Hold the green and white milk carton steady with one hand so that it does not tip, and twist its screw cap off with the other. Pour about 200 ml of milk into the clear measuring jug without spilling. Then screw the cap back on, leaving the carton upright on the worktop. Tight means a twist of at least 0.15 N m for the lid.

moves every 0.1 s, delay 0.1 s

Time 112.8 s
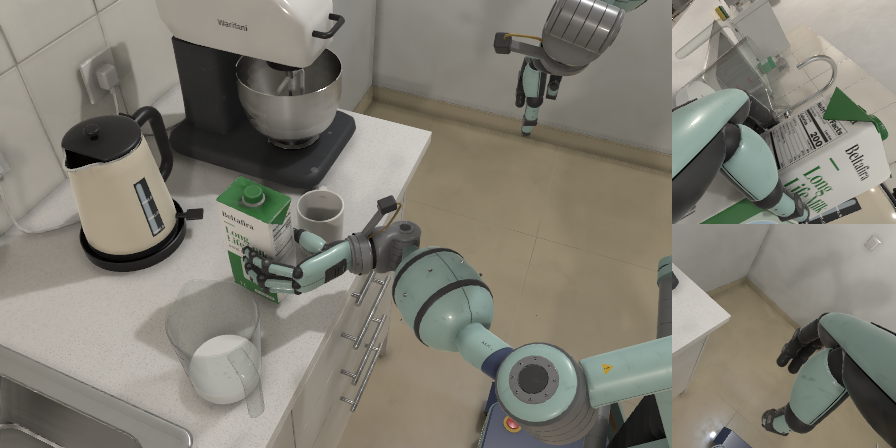C546 R570624427500600501521499598051t515514624i524580625m507580625r490540566e616555463 L473662396409493540540498592053t512500625i523432626m502432626r487431622e563651329

L502505500499500500500
L502503499
L503501499
hold
hold
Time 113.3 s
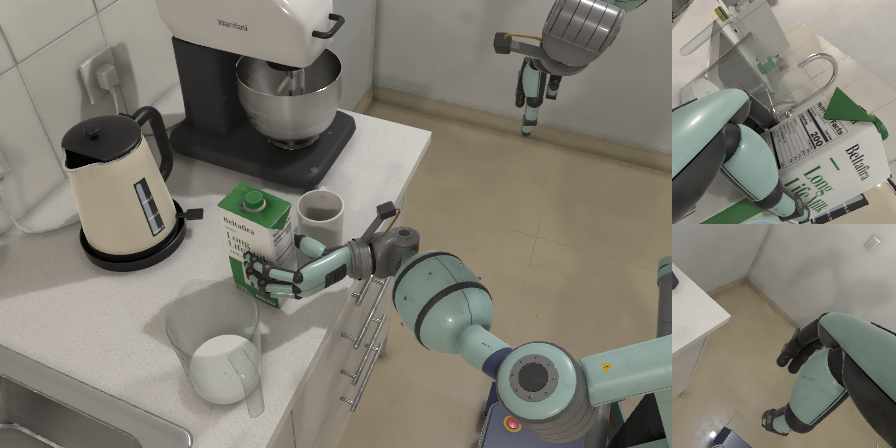C546 R570624427500600501521499598051t515514624i523580625m507580625r490540566e616555463 L473664397409493540540499592053t512500625i523432626m502432626r488431622e564652330

Li497528489m503518493r500506499
hold
L502499499499500500500t504464499i498522493m501514495r500505499
Lt501488501i500508498m499505498r500502499
Lt500501500i501500500m499500500r500499500
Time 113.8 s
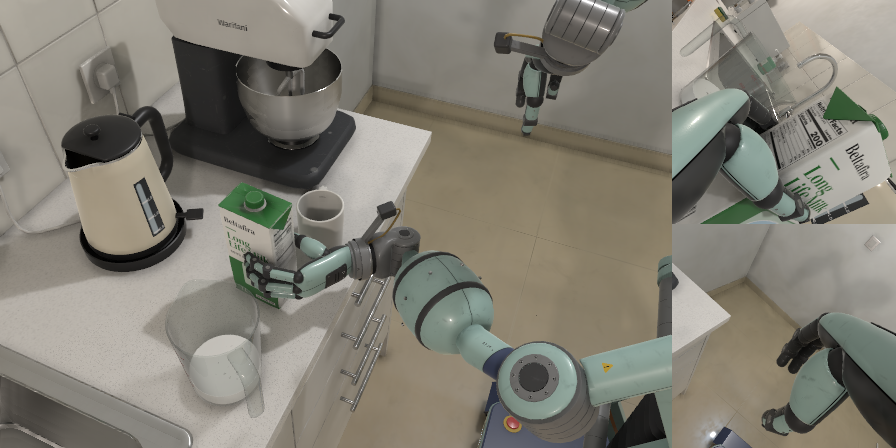C546 R570624427500600501521499598051t515514624i524580625m507580625r490540566e616555463 L473664397409494540540500592054t513500625i522431626m503431626r487431622e564652330

Li501500500m499499500
Lt500500501i501499500r500499500
Lm500499500r500499500
Lt500500501i500498499m500497499r500497500
Lt501504499i499493499m500492499r501492499
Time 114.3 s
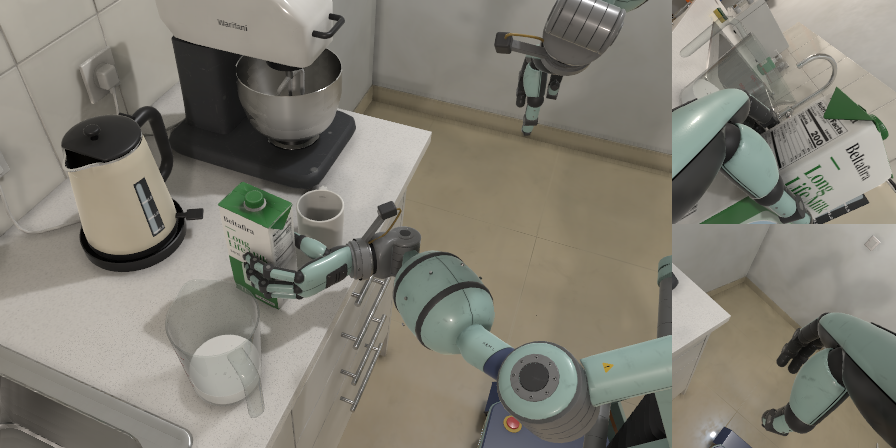C546 R570624427500600501521499598051t515514624i524580625m507580625r490540566e616555463 L473664397409494540540500592062t512506625i523428626m502428627r487428623e564652330

L501499499t502511496i499485499m501486498r501486499
Lt503517492i498481499m501483499r500482499
Lt502517492i499481500m501481500r500481500
Lt498511494i499483500m501482500r500484500
Lt500504498m501487500r500489500
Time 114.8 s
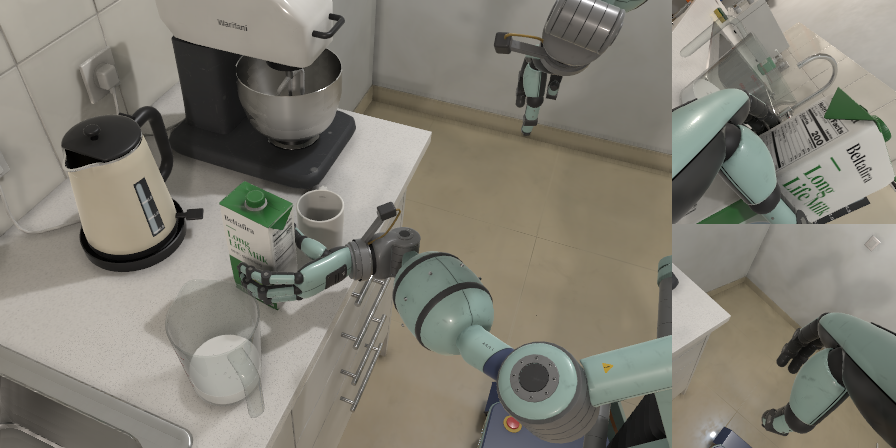C546 R570624427500600501521499598051t515514624i524580625m507580625r490540566e616555463 L473665397409494540540500592096t515524617i521405625m503406626r488405622e564652330

Lt500499500i500495499r500493500
Lt501497501i500499500m500498500
Lt503497501
L502498500t499498501
L503498501t498497502
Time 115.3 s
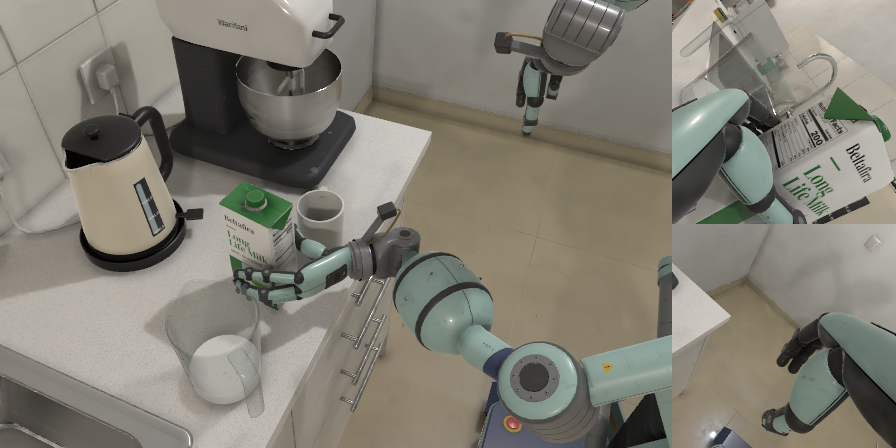C546 R570624427500600501521499598051t515514624i524580625m507580625r490540566e616555463 L473665397409494540540500592096t516523617i521397625m504396625r488395622e564652330

hold
L503498501t499497502
Lt500497502
L502498500t502496502
L502498500t503497502
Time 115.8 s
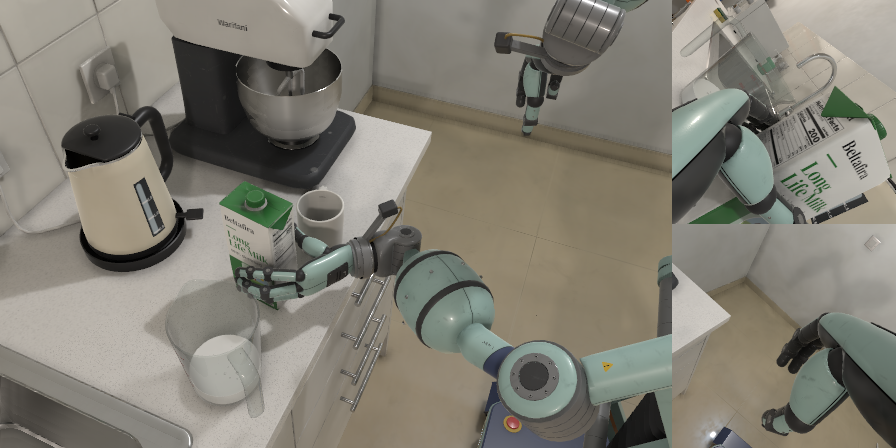C546 R570624427500600501521499598051t515514624i524580625m507580625r490540566e616555463 L473664397409494540540500592096t514519620i521397625m504396625r488395622e564652330

L503498501t503497502
Lt502497502
L504498499t500497501
L506498497t498497501
L509498494t498497501
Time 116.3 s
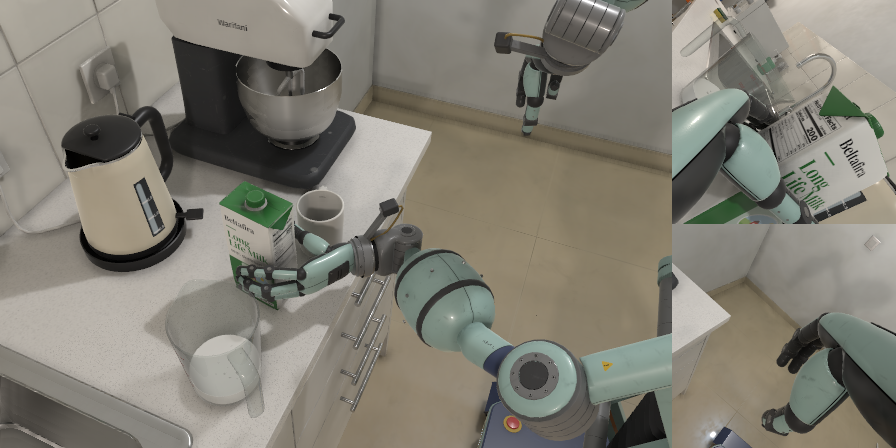C546 R570624427500600501521499598051t515514624i523580625m507580625r490540566e616555463 L474664398409494540540500592096t517514622i521397625m504396625r488395622e564652330

L513497492t499497501e499499499
L519496489t500497501
L523495487
L527495484
L530494483
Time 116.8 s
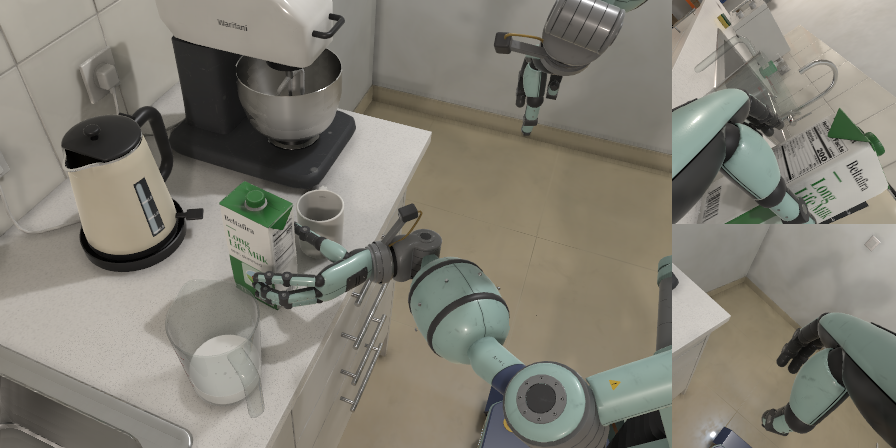C546 R570624427500600501521499598051t515514624i523580625m507580625r490540566e616555463 L483663392409494540540500592096t515510624i521397625m504396625r488395622e566653320

L531492483e503501484
L531491483e506504484
L532491483e511509485
L531491483e514512486
L527491484e513512489
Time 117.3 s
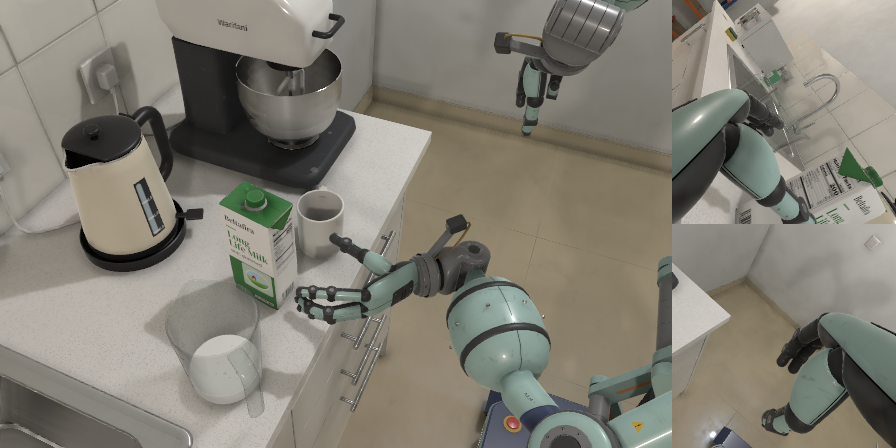C546 R570624427500600501521499598051t515514624i524580625m507580625r490540566e616555463 L499659383408494540540500592096t515510624i521397625m504396625r488395622e571657307

L522493487e510508493
L516495492e506505498
L510496495e504505501
hold
L502499499
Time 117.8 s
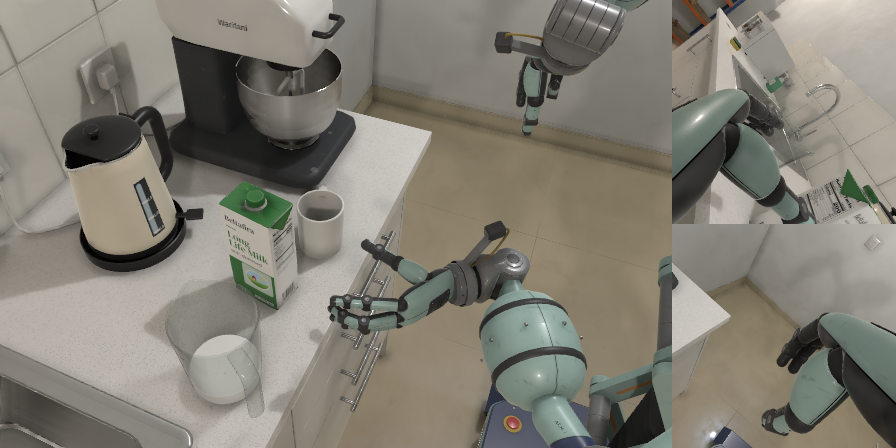C546 R570624427500600501521499598051t515514624i524580625m507580625r490540566e616555463 L508656378408494540540500592096t515510624i521397625m504396625r488395622e576660302

hold
hold
hold
hold
hold
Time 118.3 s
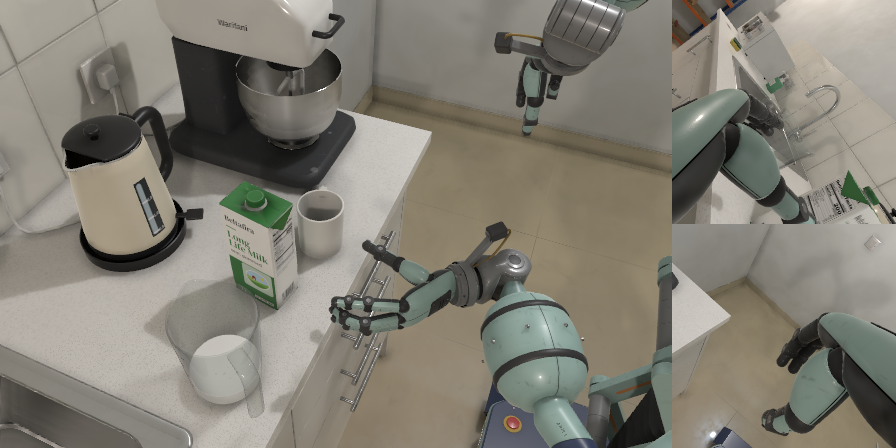C546 R570624427500600501521499598051t515514624i524580625m507580625r490540566e616555463 L508656378408494540540500592096t515510624i521397625m504396625r488395622e576660302

L501500500
hold
hold
hold
hold
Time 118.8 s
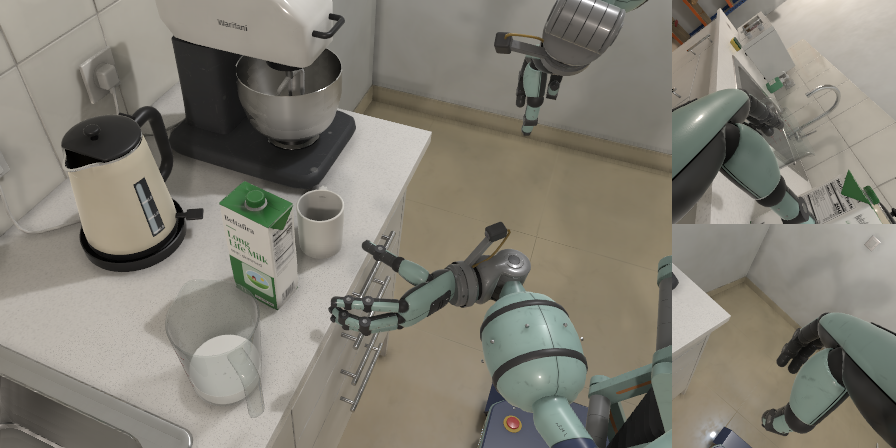C546 R570624427500600501521499598051t515514624i524580625m507580625r490540566e616555463 L508656378408494540540500592096t515510624i521397625m504396625r488395622e576660302

hold
hold
hold
hold
hold
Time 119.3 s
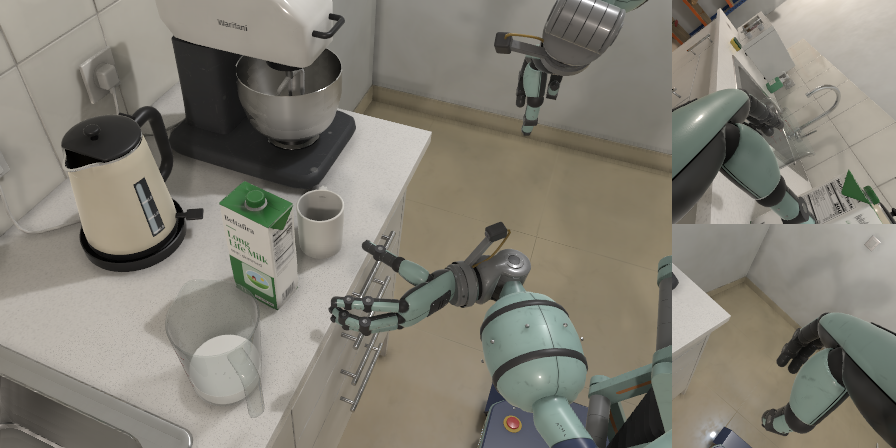C546 R570624427500600501521499598051t515514624i524580625m507580625r490540566e616555463 L508656378408494540540500592096t515510624i521397625m504396625r488395622e576660302

hold
hold
hold
hold
hold
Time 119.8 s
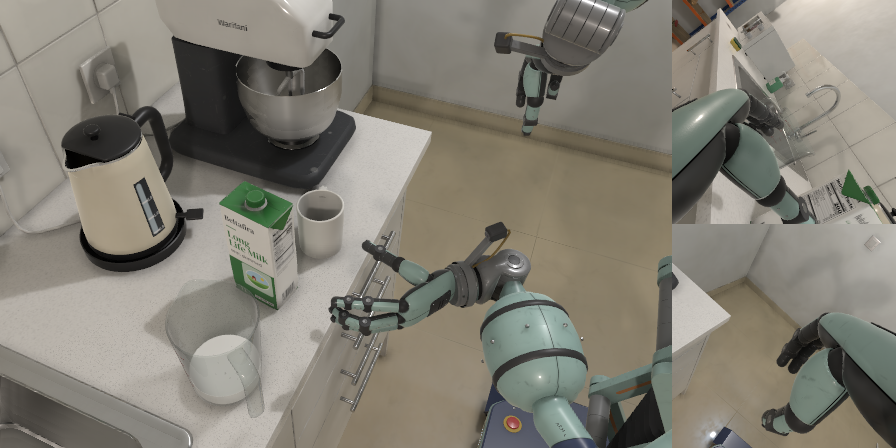C546 R570624427500600501521499598051t515514624i524580625m507580625r490540566e616555463 L508656378408494540540500592096t515510624i521397625m504396625r488395622e576660302

hold
hold
hold
hold
hold
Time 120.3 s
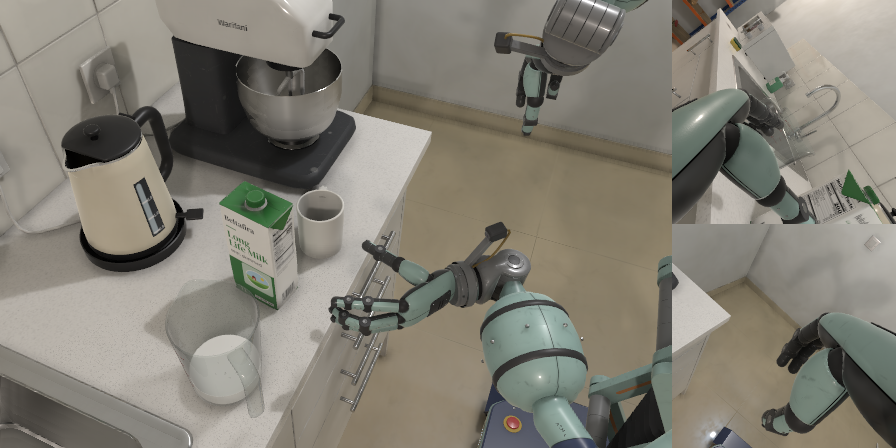C546 R570624427500600501521499598051t515514624i524580625m507580625r490540566e616555463 L508656378408494540540500592096t515510624i521397625m504396625r488395622e576660302

done
